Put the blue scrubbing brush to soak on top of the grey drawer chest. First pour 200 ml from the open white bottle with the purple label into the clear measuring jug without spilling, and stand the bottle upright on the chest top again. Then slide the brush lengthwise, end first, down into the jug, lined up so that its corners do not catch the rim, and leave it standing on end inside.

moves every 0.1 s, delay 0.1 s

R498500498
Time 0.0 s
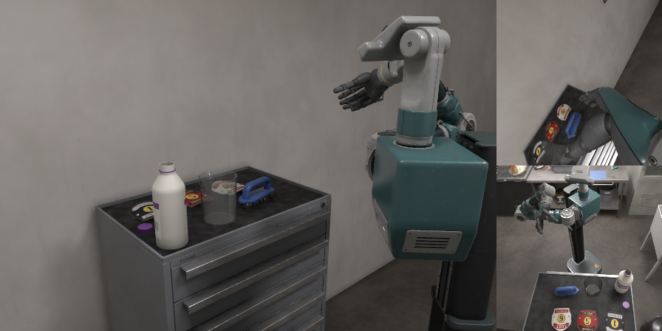C517 R567542551411541518533533588096t515488623i521606624m504606625r487607622l472604602e653567552

R498498498
R499493499e499496501
R499486499e499490502
R498481498e499483501
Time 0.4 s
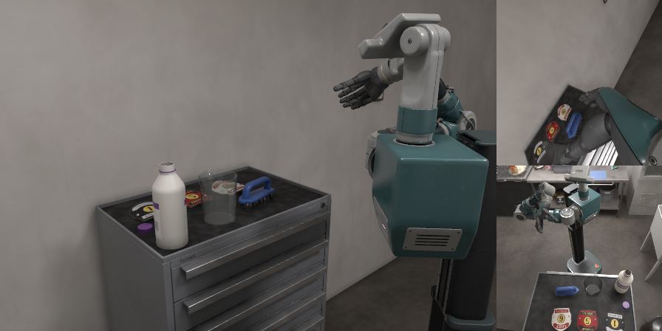C517 R567538551411541518533533588096t515488623i521606624m504606625r487607622l472604602e653564552

R498476498e500478500
R499472498e500475500
R499473498e499477501
R498477499e499480501
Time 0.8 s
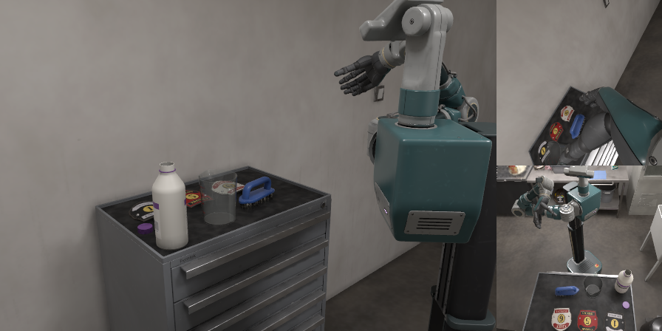C517 R567526550411541518533533588096t515488623i521606624m504606625r487607622l472604602e653553552

R498481499e499483501
R498479499e500482501
R499477498e499480501
R499477498e499480501
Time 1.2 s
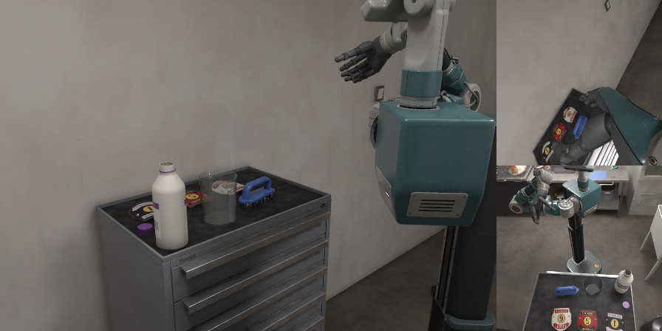C517 R567518551411541518533533588096t515488623i521606624m504606625r487607622l472604602e653543552

R498479498e499481502
R498477499e499480501
R498479499e499482501
R498480498e500484502
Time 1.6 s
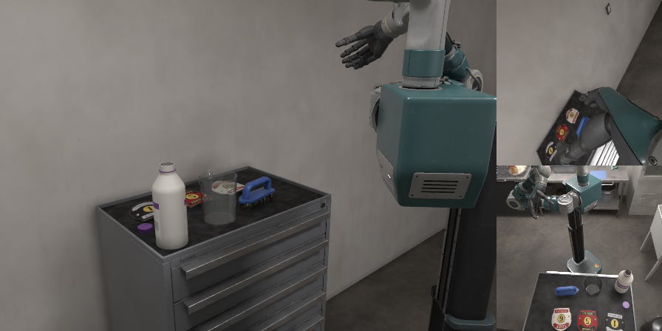C517 R567509551411541518533533588096t515488623i521606624m504606625r487607622l472604602e653534552

R498484498e499486502
R498489498e499491502
hold
hold
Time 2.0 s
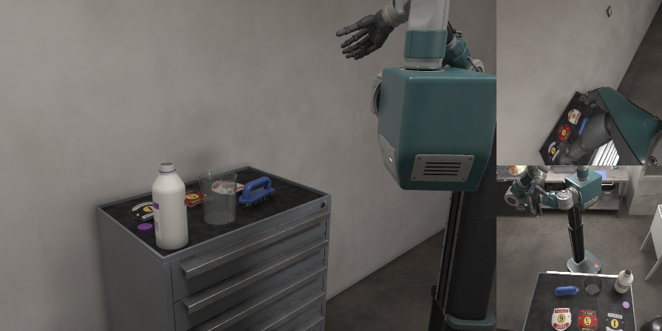C517 R567505551411541518533533588096t515488623i521606624m504606625r487607622l472604602e653529552

hold
hold
R498498498
R494498497500498500500
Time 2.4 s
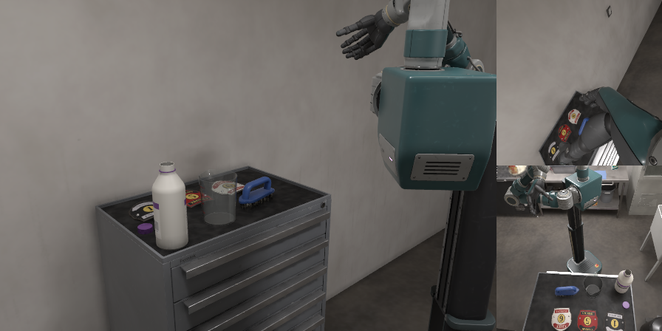C517 R566504551411541518533533588096t515488623i521606624m504606625r487607622l472604602e653529552

R489497497501495499500
R480496495502491499500
R471496492502487500500
R460495489502482500500e486493514
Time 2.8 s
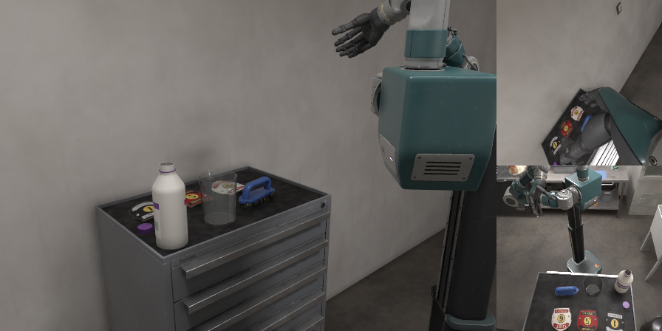C517 R557503548409541505519531593096t515488623i521606624m504606625r487607622l472604602e648527557

R453493486503478499500e482490517
R450491482505475500500e467493528
R448491480505472501500e456499534
R447492478505471502500
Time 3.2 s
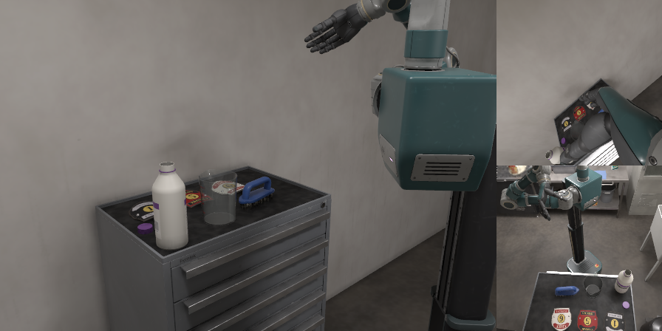C517 R536500540414542473482525595096t515488623i521606624m504606625r487607622l472604602e635523568

R450491475506471503500
R454490472506471504500
R458489470505470506500
R461489468505470507500
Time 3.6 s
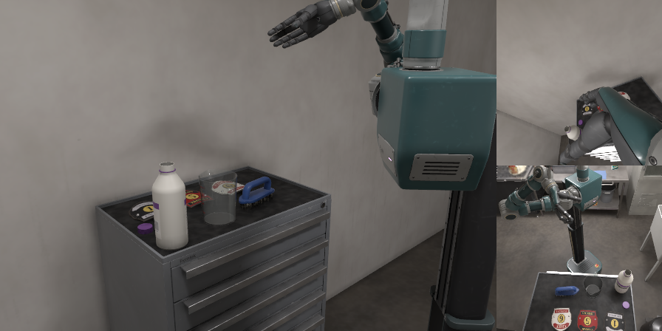C517 R520496529428541445446517583096t515488623i521606624m504606625r487607622l472604602e614525579

R465487467504470509500
R468486466503470510500
R472485466502470512500
R476484467500472514500
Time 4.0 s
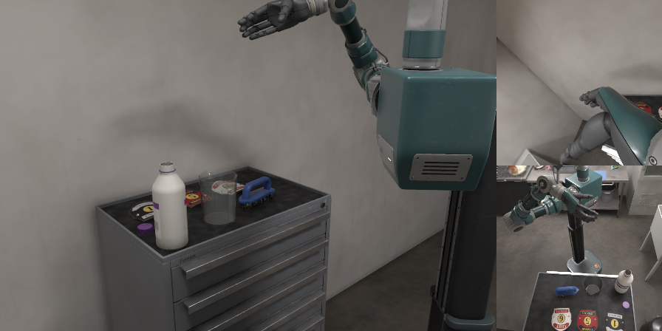C517 R506490513457535417411501546096t515488623i521606624m504606625r487607622l472604602e593530584

R479484469497473516500
R482484471494476518500
R483485476492479519500
R484488481489484520500
